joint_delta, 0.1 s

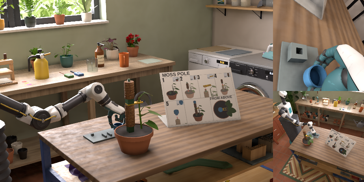R joints 49 1 61 -21 -77 36, 654 -298 906, 0 0 -100, 80 -60 0, 41, tips 15 18 124, 24 74 125, 6 75 125, -10 40 59, -21 39 53. Torso joints 328. Base. Camera -529 -1811 1636, 63 73 -28, 75 -66 -2

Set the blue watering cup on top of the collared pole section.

R503500494500503501485t501511498i499493499m500494499r499502498l500501498
